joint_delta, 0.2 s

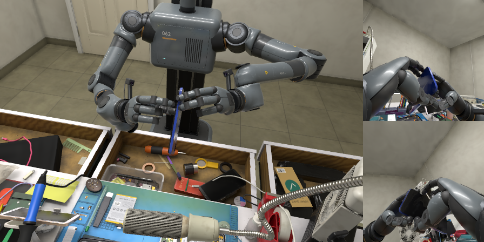R joints 41 26 -33 87 -14 20 119, 630 57 374, 1 100 2, 71 -2 70, 43, tips 17 6 119, 27 87 120, 6 44 75, -13 40 67. L joints 49 79 -38 121 137 9 -5, 615 83 384, 35 -91 -23, -68 -7 -73, 69, tips 17 -7 124, 28 -94 125, 6 -90 125, -14 -43 56. Torso joints 442. Camera 1085 138 767, -73 -9 -68, -17 98 6

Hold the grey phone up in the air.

R501498499499500499499501t499499500i500501500m500500500r500500500 L499500501500499500500485t503472497i499518501m499511499r500500500
